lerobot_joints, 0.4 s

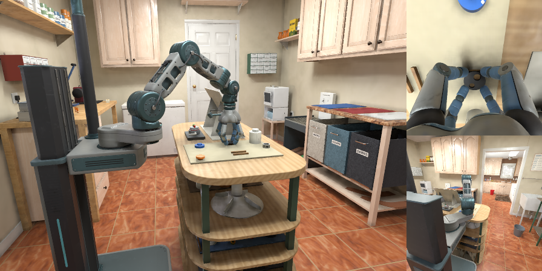R joints 37 -63 36 91 0 53 -17, 582 89 29, 0 0 -100, 74 68 0, 44, tips 0 -30 157, 32 0 157, 0 32 157, -31 0 157. Torso joints 594. Base. Camera 216 -1033 356, 20 95 -25, 98 -21 -2
{"j1.pos": 36.7, "j2.pos": -62.5, "j3.pos": 36.1, "j4.pos": 91.4, "j5.pos": 0.1, "j6.pos": 52.7, "j7.pos": -16.9, "grip.pos": 27, "thumb_x.pos": 0.0, "thumb_y.pos": -30.5, "thumb_z.pos": 156.8, "index_x.pos": 31.7, "index_y.pos": 0.0, "index_z.pos": 156.7, "middle_x.pos": 0.0, "middle_y.pos": 32.2, "middle_z.pos": 157.0, "ring_x.pos": -30.9, "ring_y.pos": 0.0, "ring_z.pos": 157.1, "t1.pos": 593.8, "forward.pos": 0.0, "left.pos": 0.0, "turn_left.pos": 0.0}

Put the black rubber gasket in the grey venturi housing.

{"j1.pos": 35.8, "j2.pos": -61.5, "j3.pos": 32.2, "j4.pos": 90.2, "j5.pos": 0.1, "j6.pos": 57.6, "j7.pos": -17.1, "grip.pos": 18, "thumb_x.pos": 0.0, "thumb_y.pos": -24.4, "thumb_z.pos": 154.7, "index_x.pos": 20.7, "index_y.pos": 0.0, "index_z.pos": 152.6, "middle_x.pos": 0.0, "middle_y.pos": 20.6, "middle_z.pos": 152.8, "ring_x.pos": -19.5, "ring_y.pos": 0.0, "ring_z.pos": 152.8, "t1.pos": 593.8, "forward.pos": 0.0, "left.pos": 0.0, "turn_left.pos": 0.0}
